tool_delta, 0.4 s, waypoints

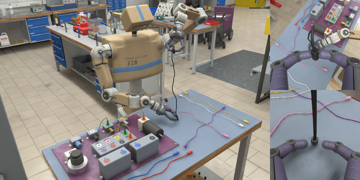R 235 884 1366, 86 50 -9, -7 -5 -100, 27, tips 0 -22 130, 0 21 131. L 220 470 1468, -25 76 -60, -92 -1 38, 9, tips 0 13 130, 0 -12 131. Base. Camera 906, -2 44 90, 100 4 0

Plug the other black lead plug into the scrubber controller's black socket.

R499500513500500500499t500501500i500500500 L500500500500500500491t500490494i500519488 B500500500
